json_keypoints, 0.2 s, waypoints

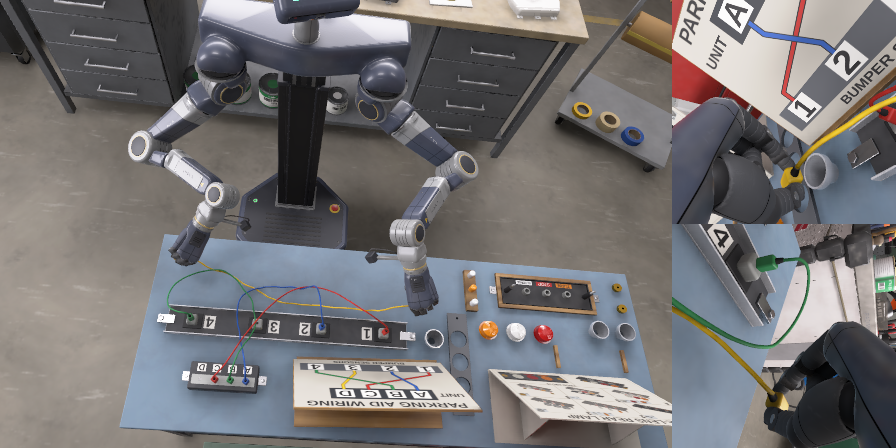R 480 -291 87, -1 -56 -83, 99 -9 5, 3, tips 15 33 125, 16 58 126, 7 45 64, -10 41 57, -21 41 52. L 586 368 150, 5 37 -93, -99 -11 -10, 4, tips 15 -33 124, 16 -58 126, 7 -45 65, -10 -41 58, -21 -41 53. Base. Camera 974 30 1348, -45 8 -89, -5 99 11
{"right": {"points": [481.4, -223.5, 186.7, 468.4, -290.0, 86.9, 491.4, -292.1, 88.0], "thumb": [14.6, 33.1, 124.7], "index": [15.7, 57.6, 126.5], "middle": [6.5, 44.8, 63.6], "ring": [-10.2, 41.1, 57.3], "little": [-21.4, 40.8, 52.0]}, "left": {"points": [580.3, 323.3, 260.7, 574.5, 366.7, 148.4, 598.1, 369.3, 150.7], "thumb": [15.4, -32.7, 124.0], "index": [16.1, -58.3, 125.7], "middle": [6.7, -44.6, 64.6], "ring": [-9.6, -41.4, 58.2], "little": [-21.5, -41.4, 52.5]}, "base": [0.0, 0.0, 0.000]}

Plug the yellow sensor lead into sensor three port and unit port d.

{"right": {"points": [512.4, -244.2, 258.6, 506.4, -280.4, 144.0, 526.0, -284.0, 145.8], "thumb": [15.5, 42.0, 122.7], "index": [17.7, 47.6, 123.5], "middle": [6.5, 44.2, 64.2], "ring": [-10.3, 42.9, 56.3], "little": [-20.9, 40.3, 52.3]}, "left": {"points": [580.0, 252.6, 271.8, 582.1, 265.5, 152.1, 601.5, 269.9, 154.5], "thumb": [15.4, -38.6, 123.0], "index": [17.1, -52.1, 123.6], "middle": [6.7, -44.1, 65.2], "ring": [-10.1, -42.0, 57.6], "little": [-21.0, -41.1, 52.7]}}
